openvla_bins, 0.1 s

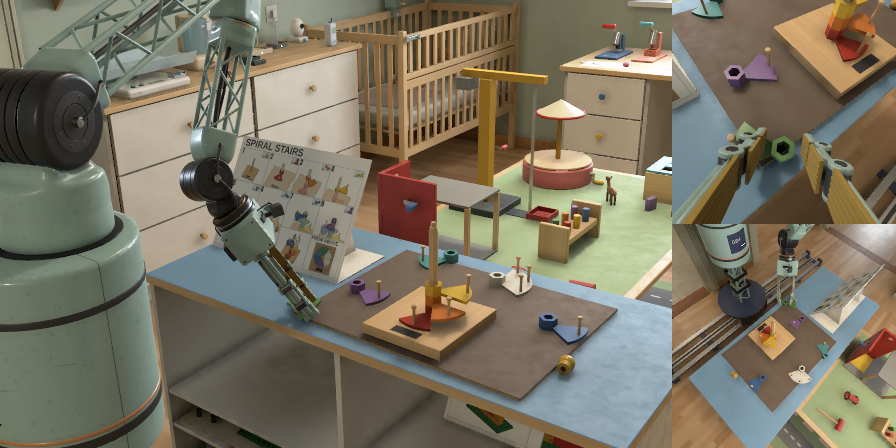R -65 165 1744, 56 75 36, 11 36 -93, 54. Camera 839, -4 -93 -37

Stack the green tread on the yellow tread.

128 128 127 128 128 128 20
